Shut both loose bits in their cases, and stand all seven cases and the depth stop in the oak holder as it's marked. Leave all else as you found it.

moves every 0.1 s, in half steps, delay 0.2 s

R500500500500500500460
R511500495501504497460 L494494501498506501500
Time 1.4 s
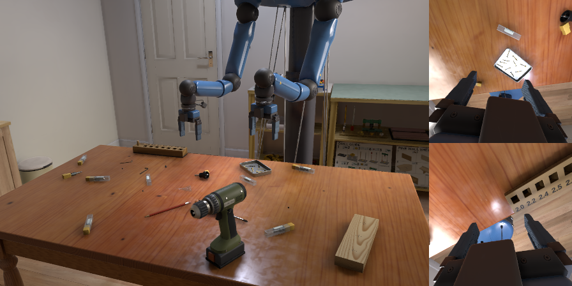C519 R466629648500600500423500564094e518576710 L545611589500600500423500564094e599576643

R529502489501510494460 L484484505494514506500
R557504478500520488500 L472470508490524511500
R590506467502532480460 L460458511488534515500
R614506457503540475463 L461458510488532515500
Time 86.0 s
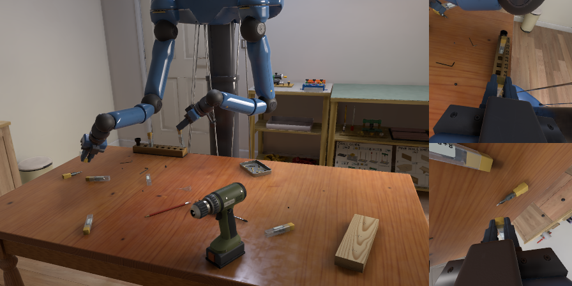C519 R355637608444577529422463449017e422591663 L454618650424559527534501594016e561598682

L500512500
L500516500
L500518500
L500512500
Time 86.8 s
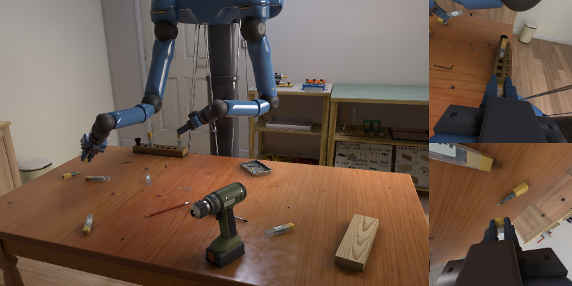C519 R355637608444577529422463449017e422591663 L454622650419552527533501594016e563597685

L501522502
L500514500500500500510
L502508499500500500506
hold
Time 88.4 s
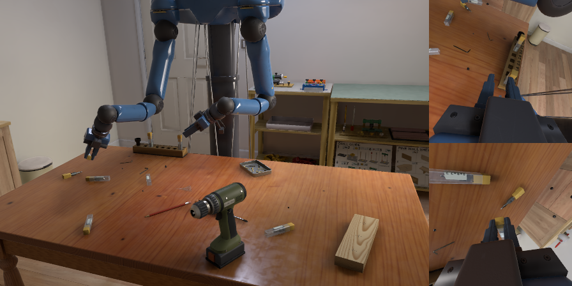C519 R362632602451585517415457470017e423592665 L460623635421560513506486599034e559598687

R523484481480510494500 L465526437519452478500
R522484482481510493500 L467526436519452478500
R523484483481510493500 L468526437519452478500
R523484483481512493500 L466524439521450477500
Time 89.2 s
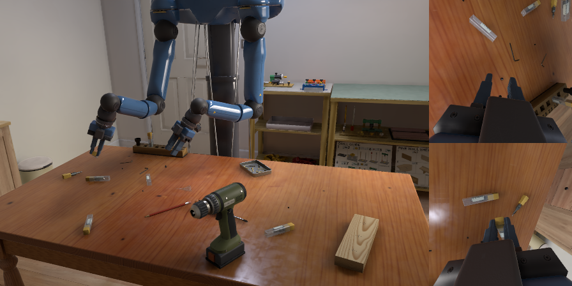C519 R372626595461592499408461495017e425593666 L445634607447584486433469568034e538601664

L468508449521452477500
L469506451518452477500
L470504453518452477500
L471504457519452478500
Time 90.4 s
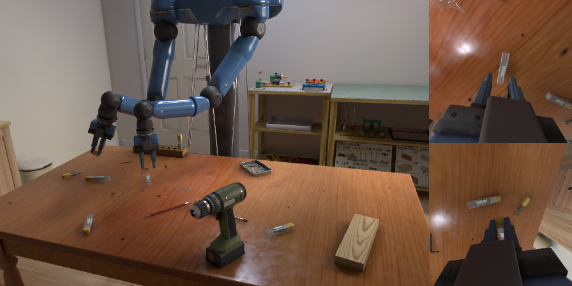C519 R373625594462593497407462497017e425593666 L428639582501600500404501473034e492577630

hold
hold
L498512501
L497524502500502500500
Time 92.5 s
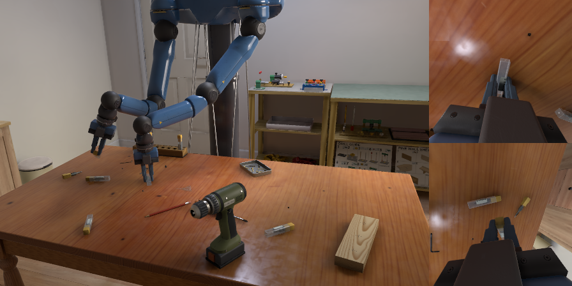C519 R373625594462593497407462497017e425593666 L427652582500600500403500475016e489574628

L500490500
L500480500
L501472502
L501468502
R506496499496502500500 L502462496
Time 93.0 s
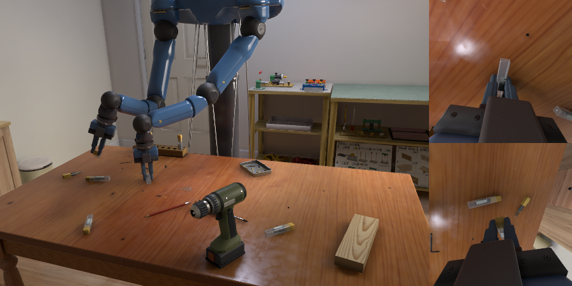C519 R373625594462593497407462497017e425593666 L427649582500600500403500475016e490575629

R512494497491502501500 L505456492497502499500
R524488497484502501500 L512452481496508500500
R535482495476506499500 L516450469493512500500
R541480493472506496500 L521450458492514498500
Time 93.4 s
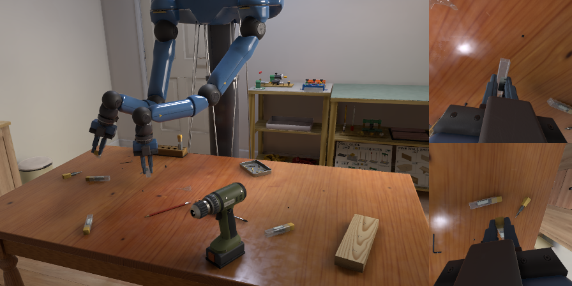C519 R374624593462592493408462500017e426594669 L428641581500600499403500476016e492577629

R544480491470506497500 L523452455490514499500
R545480493471506495500 L522454453490514499500
R545480493471506495500 L523456455489514497500
R544480491470506493500 L522454453489514497500
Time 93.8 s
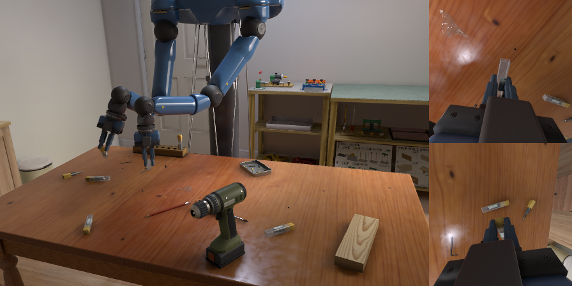C519 R384620592463590475407465512017e431598677 L433630571500600492401499487016e494577627

R545480493470506490500 L523456455491514496500
R545478493470506490500 L523458457491512496500
R545478493470506490500 L520462464492510495500
R545480493471504488500 L512472474495508496500
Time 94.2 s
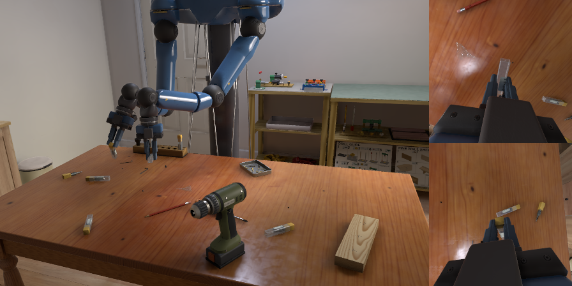C519 R394616590467584457406476524017e435600686 L438620561501599485400500498016e495575624

R543480494473504486500 L508482483496504498500
R539480494475504487500 L505494492
R535482495478502488500
R526488496483502492500
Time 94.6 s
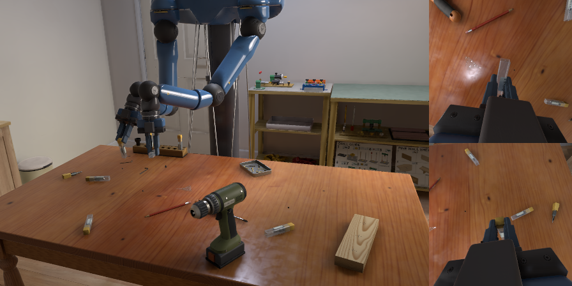C519 R403611589473576441405490531017e438601694 L440615556502598481400502502016e495574622

R517492497490502495500
hold
hold
hold
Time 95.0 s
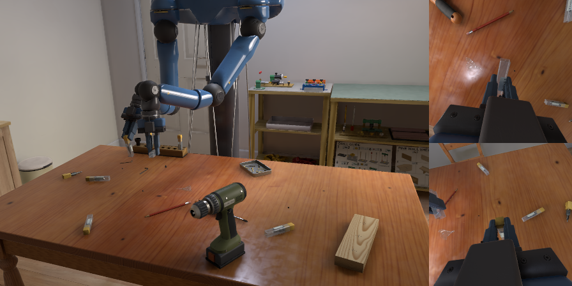C519 R408609588476571433406500533017e439601698 L440615556502598481400503502016e495574622

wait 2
B494500500
B483500500
B470499500
B459499500
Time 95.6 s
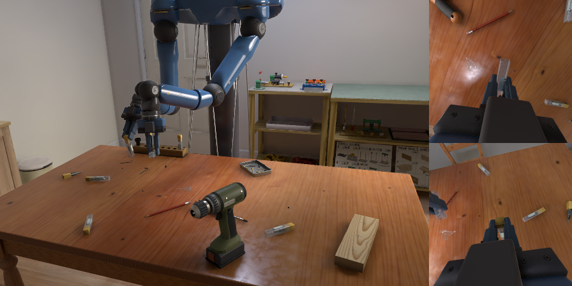C519 R409609589476571434406499533017e440601700 L441616557502598481400503502016e496574625

R505492511497500499500 B450499500
B443499500
B438499501
B436499501
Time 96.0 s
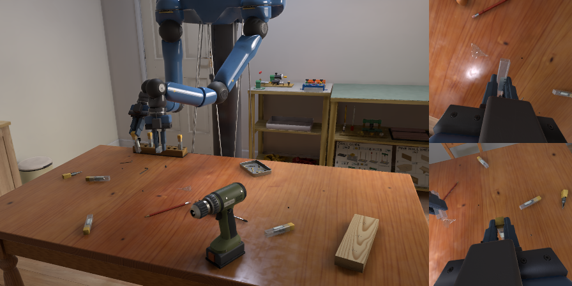C519 R415609608477571433406500533017e446601721 L447615576502598481400503502016e503574645

B437499500
B440499500
B445499500
B451499500
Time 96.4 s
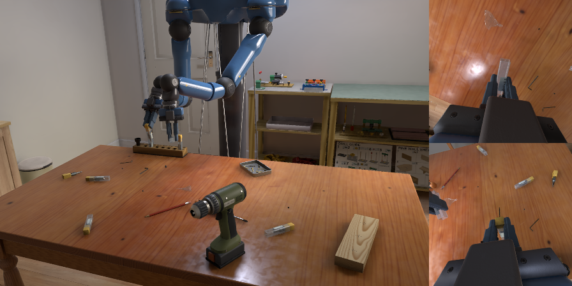C519 R424609635477571433406500533017e455601747 L456615603502598481400502502016e511574671

B460499500
B471499501
B483500501
B493500500
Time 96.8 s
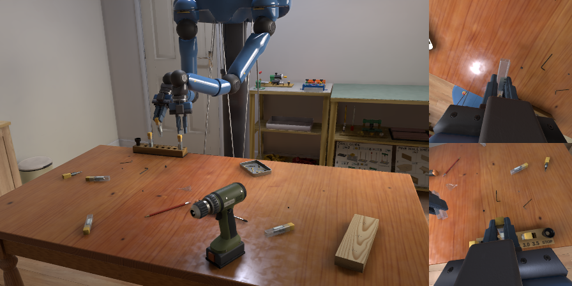C519 R430608655477570433406500533017e460601765 L462615623502598481400502502016e517574689

L499504494
hold
hold
hold
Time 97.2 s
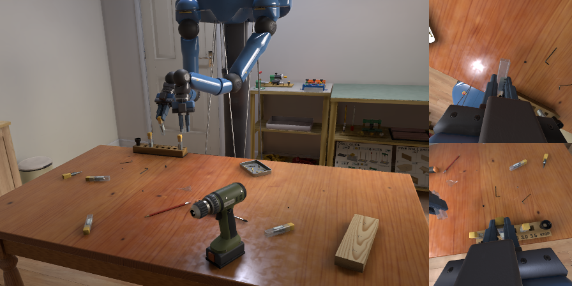C519 R431609656477571433406500533017e461601766 L463615624502598481400502502016e517574690

hold
hold
hold
hold
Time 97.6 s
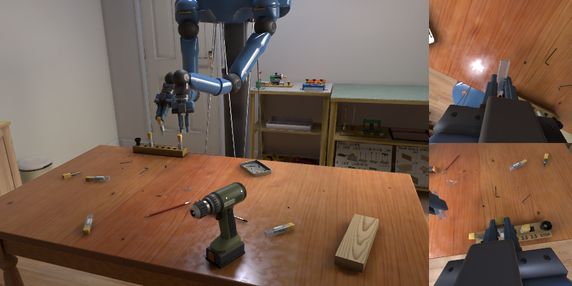C519 R431609657477571433406500533017e461601766 L463615625502598481400502502016e517574691

hold
R502510503
R504522510
R504538514
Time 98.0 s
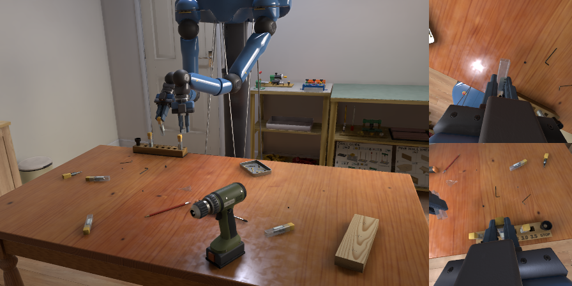C519 R431609657477571433406500533017e461601767 L463615625502598481400503502016e518574691

R505546516
R505540511
R504526507
R502512503
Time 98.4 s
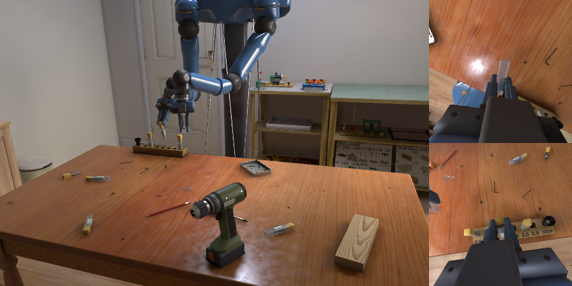C519 R432618659477571433406500533017e462601773 L463615625502598481400503502016e518574691

R501502502
hold
hold
R497500495487500506500
R495504492473498510500
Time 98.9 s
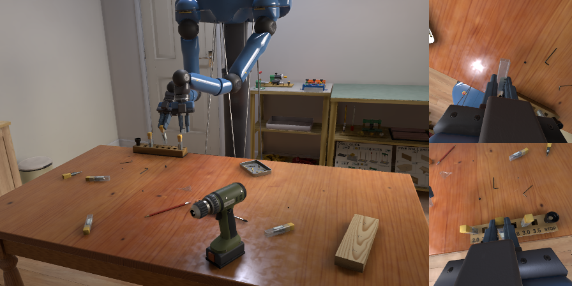C519 R432620660477571433406500533017e463601774 L463615625502598481400503502016e517574691

R495504492470498512500
R496504493470500512500
R500506496481500507500
R502512499
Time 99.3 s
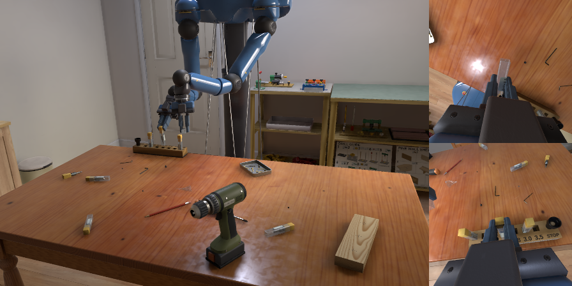C519 R431621658473556421405499532017e464601782 L463615625502598481400503502016e517574691

R500516500
R500518500500500500500
R498510501
hold
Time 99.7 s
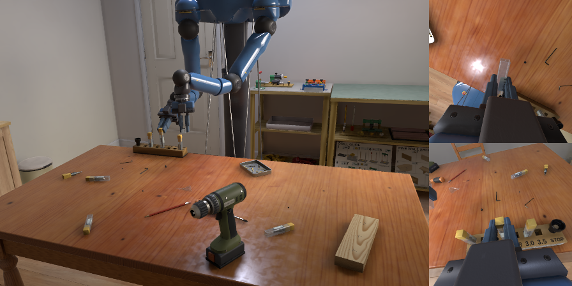C519 R431624658472551418405499532017e465601784 L463615625502598481400503502016e518574691

R501500502
hold
R500502500
R500514500
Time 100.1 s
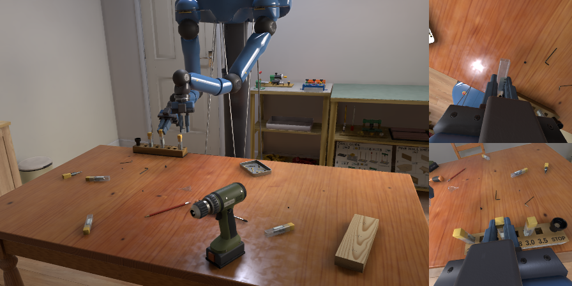C519 R431625658472551418405499532017e465600784 L463615625502598481400503502016e518574691

R500524500
R501522502
R501514502500502500510
R500506500500502500505
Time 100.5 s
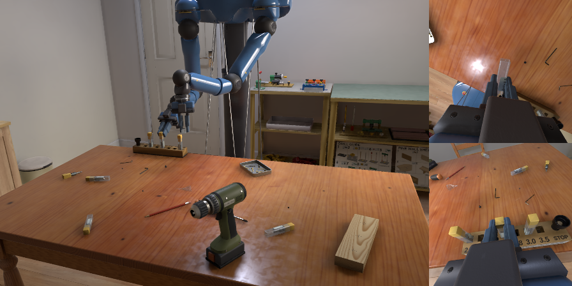C519 R431629658472551418405499532017e465600784 L463615625502598481400503502016e518574691

R500502500500500500500
hold
R500500500
R503494508
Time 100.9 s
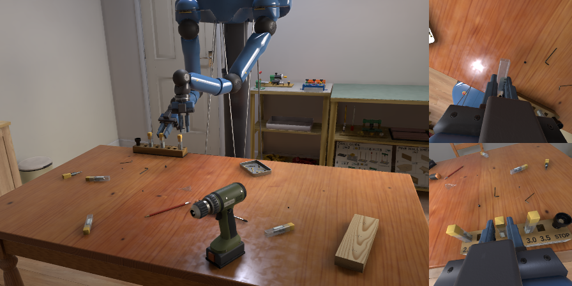C519 R431630658471550419406500533022e465600784 L463615625502598481400502502016e518574691

R506488517 L500496500
R510484524 L497492499
R511482529 L496488498497500499500
R509482530 L494486499
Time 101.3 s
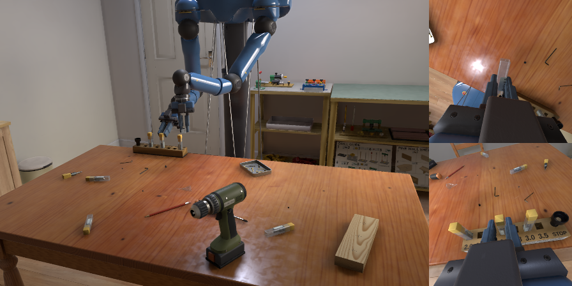C519 R432628661471550419406499533022e465600787 L463614624502598481400502502016e517574690

R505480530500502500500 L494484499497502499500
R491482534503506498500 L495484496
R475484535505512497512 L495484496497500499500
R454490529508518495500 L495484496
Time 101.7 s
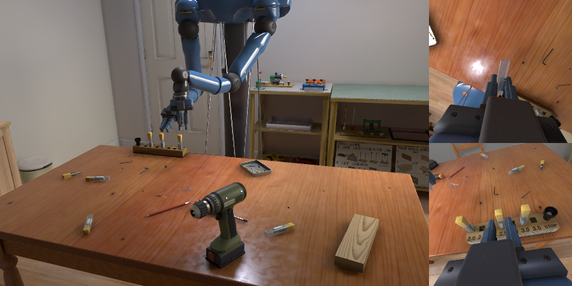C519 R432624668470552420406500535022e467598793 L461611624502598479400503503016e516573690

R437496523510522494500 L494486499
R430498520510522494500 L493486497497500499500
R430498520512524493500 L495486496
R430498520512524493500 L496484498497502499500
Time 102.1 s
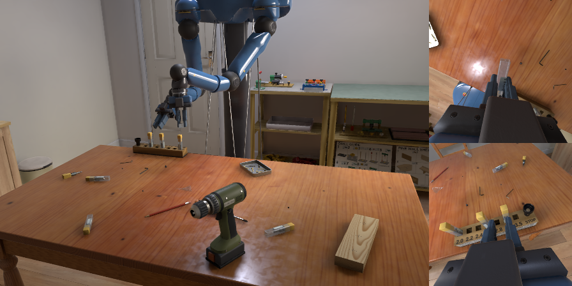C519 R420622674461558429412501548031e469599790 L460608623503597478400504502016e515571690

R430498520512524493500 L494484499
R430498520509526492500 L493484497
R431498522509526492500 L493486497499500498500
R431498522511524491500 L494486499497500499500
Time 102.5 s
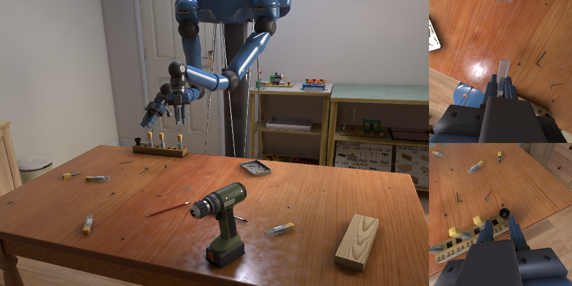C519 R404622678453566442423502564034e467601782 L459605623503597476400504503016e513570689

R431498522511524491500 L494484499
R433498521509526492500 L496486498497500499500
R433498521509526492500 L496488498
R433498521508526490500 L496490498
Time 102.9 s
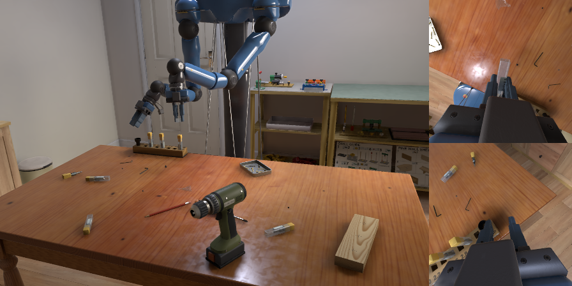C519 R389622682448574456436501577034e462601772 L458602622504597474400505503016e512568689

R435498520508524490500
R441498518506522491500 L500498500
R450498517506520491500
R464498513506514494500
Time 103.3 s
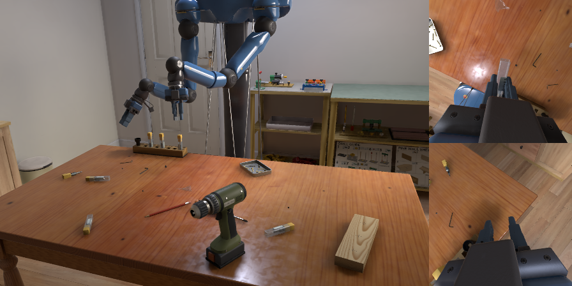C519 R375622687447580470452501587034e454601762 L457600622504597474400505503016e512567688

R478498507502508496500
R490498504
R498498501500502500500
hold
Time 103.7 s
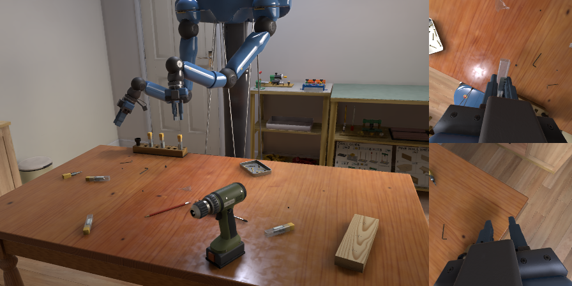C519 R369621688448582476458500591034e450600758 L457600622504597474400505503016e512567688

hold
hold
B502499501
B505498503
B510496505
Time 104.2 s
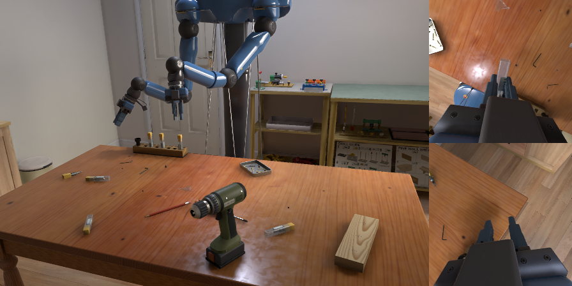C519 R369621688448582476459500591034e450600758 L457600622504597474400505503016e511567688

B514495507
B518493509
B521492511
B524491513
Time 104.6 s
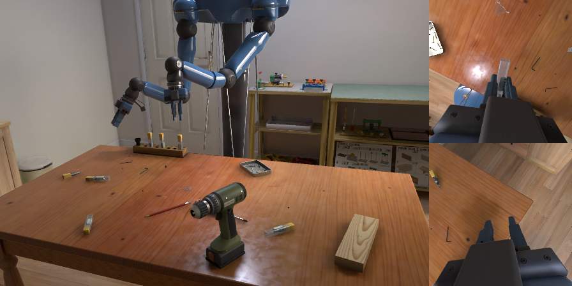C519 R367621681448582475457500590034e447600752 L457600616504597474400505501016e509568683

B527490515
B529489516
B531488517
B533487517
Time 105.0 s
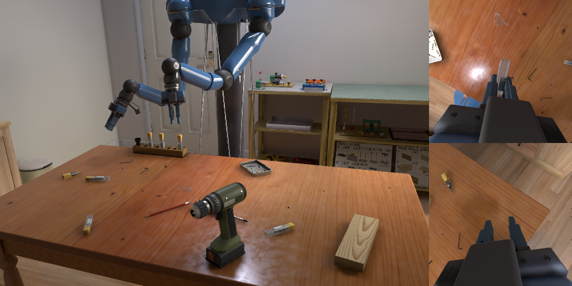C519 R363621664450582473453500588034e440600739 L456600603505597474400505497016e505567673

B535487518
B536487519
B536487519
B535487519
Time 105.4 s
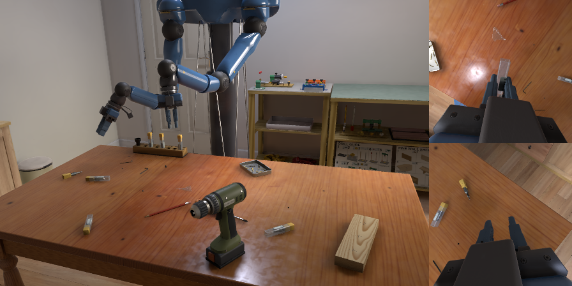C519 R359622643451582470448500585034e432600722 L455600587507597475401505491016e501567660

B535487519
B534487519
B533487518
B532488517
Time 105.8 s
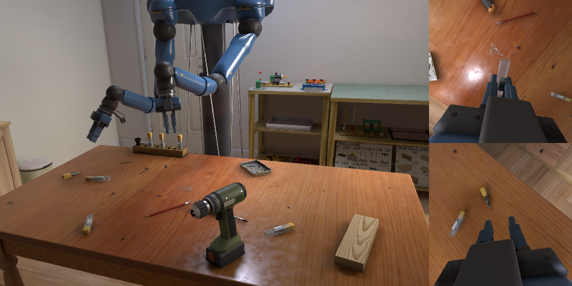C519 R357621620453582467443500582034e424600704 L456600571508597475401505485016e497567646

B529489515
B526490514
B524491513
B521492511
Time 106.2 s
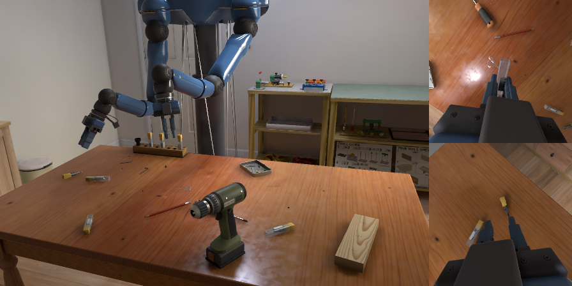C519 R355622602455582465439500579034e419600688 L457601557510597476402505480016e494567634

B517494509
B513495507
B509496505
B505497503
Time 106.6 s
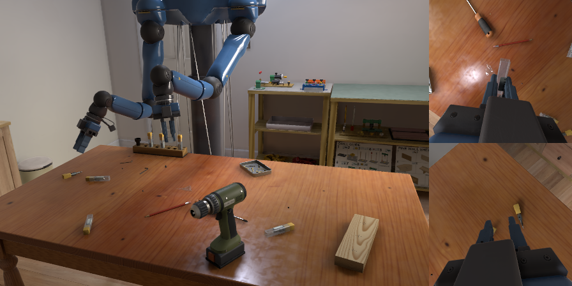C519 R355622590456582464437500577034e416600679 L458600548510597476403505478016e493567627

hold
hold
hold
hold
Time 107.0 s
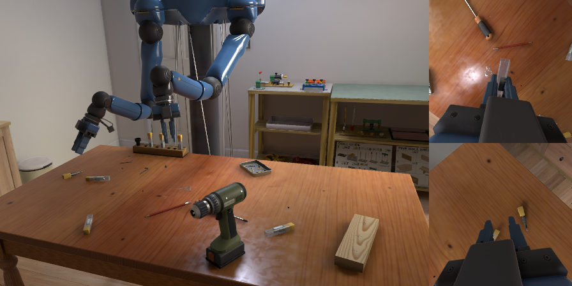C519 R355622589456582464436500577034e415600677 L458600547510597476403505477016e493567626

hold
hold
hold
hold
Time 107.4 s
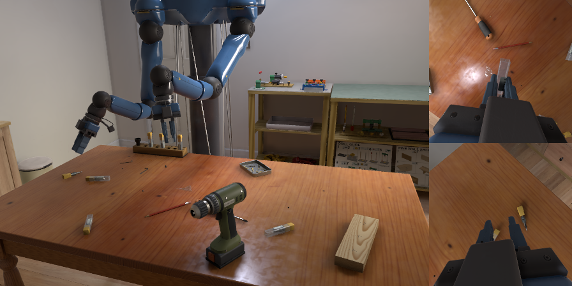C519 R355622589456582464436500577034e416600677 L458600547510597476403505477016e493568626

R490508504507498496500
R474522504516498488500
R452542506529494475500
R435556510539490464500
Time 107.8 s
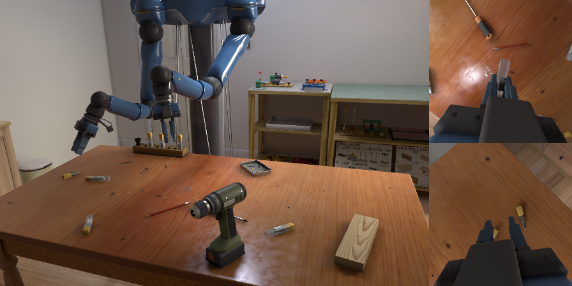C519 R352624589460586468436498577034e413599674 L458600548510597476403505477016e493567626

R434556511537490458500
R443548510531492459500
R460532508521494470500
R478516507510496482500
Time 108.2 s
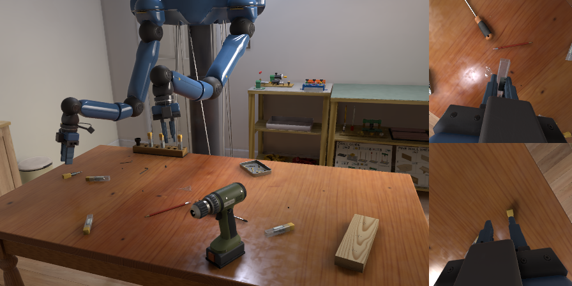C519 R339636591489599492430498571034e395590658 L458600547510597476403505477016e493568626

R492506505505498492500
hold
hold
hold
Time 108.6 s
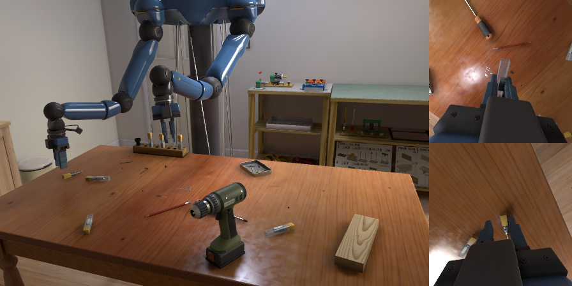C519 R336638592497600497428500569034e390586654 L458600547510597476403505477016e493567626

R498510501
R495522503
R494534506
R496540505
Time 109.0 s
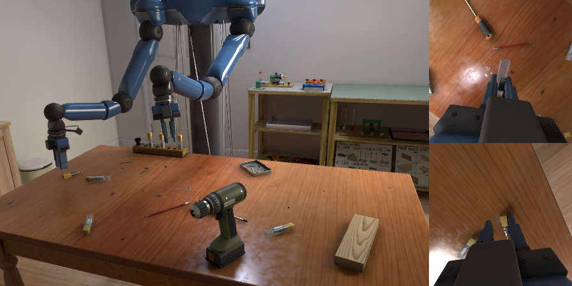C519 R335641592497600497428500570034e390586654 L458600547510597476403505477016e493567626

R498538504
R498532501
R500528500
R501522502
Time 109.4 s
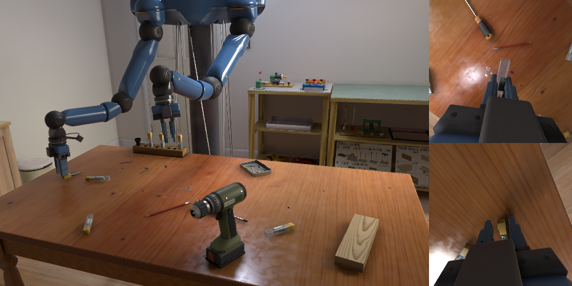C519 R334649593497600497428500570034e389586654 L458600547510597476403505477016e493567626

R501512502
hold
hold
R502498499500500500466
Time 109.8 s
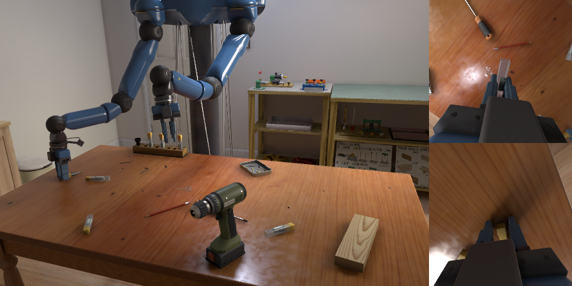C519 R334652593497600497428500570034e389586654 L458600547510597476403505477016e493567626

hold
R500500500
hold
hold
hold
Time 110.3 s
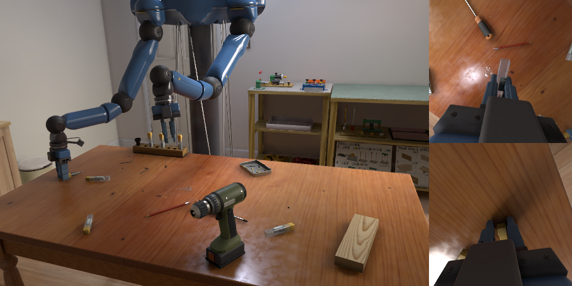C519 R335652593497600497428500570017e389586654 L458600547510597476403505477016e493567626

hold
hold
R500484500507500493500 L506500499494502506500
R501468502515500483500 L511502495488502515500
R506454501523500476500 L520504490479504527500
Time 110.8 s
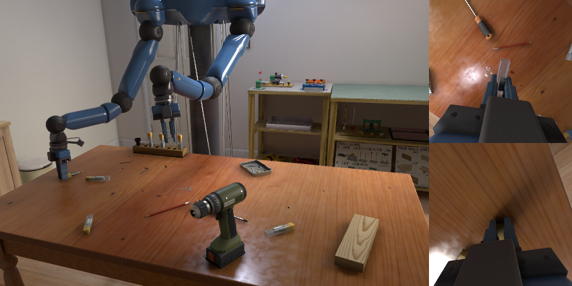C519 R334651593499600499428500570016e388585653 L458600547509596474403503478016e494569627

R514446500525504472500 L526504486471508537500
R540448492519512474500 L533502484465510546500
R567460486511522479500 L537500484463510549500
R595474478503532486500 L536498487463508547500
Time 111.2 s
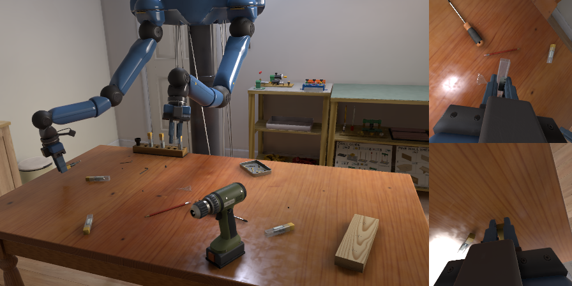C519 R338641592518597514431502573016e381574644 L463601544482588456405473485016e506583636

R615480473495538489500 L535496488465508546500
R623484470494540490500 L531494490465508543500
R625484469494542490500 L531494490468508539500
R624484467492544491500 L528496492471506537500
